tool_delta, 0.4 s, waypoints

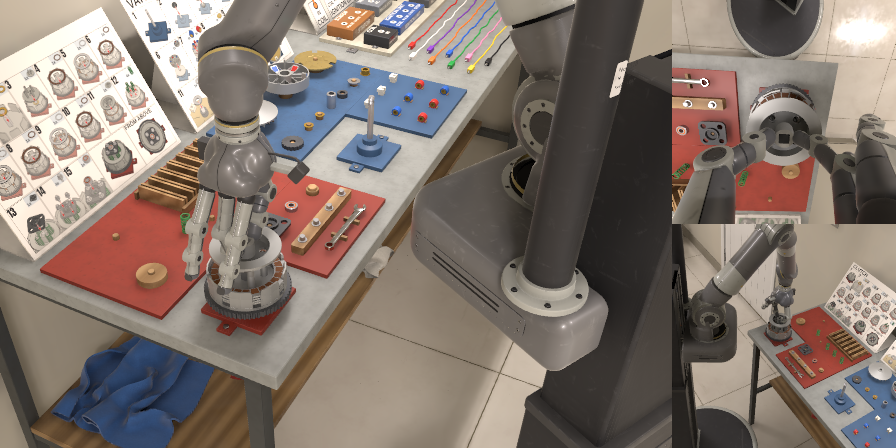R -128 727 902, 0 100 -2, -44 -2 -90, 21, tips 0 -23 175, 30 105 172, 0 21 177, -30 95 176. Base. Camera 862, 0 61 79, 100 -1 0

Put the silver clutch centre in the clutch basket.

R499500509500500500485t500522491i500503498m500467485r500500500 B500500500
